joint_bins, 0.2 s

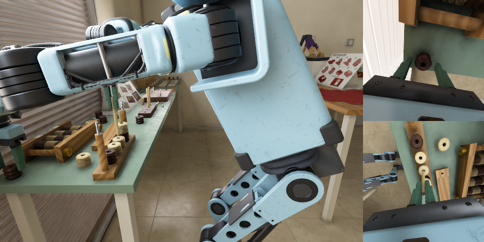R joints 127 -6 -95 86 100 -86 -18, 417 116 957, 0 -1 -100, 95 32 0, 9. L joints 107 34 -89 56 -95 81 -57, 647 328 820, 0 0 -100, -98 -19 0, 60. Torso joints 399. Base. Camera -5 670 1109, 30 -90 -32, -95 -30 -5

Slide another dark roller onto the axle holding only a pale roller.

123 128 125 128 123 131 128 0 125 126 128 124 128 125 126 67 128 128 128 128
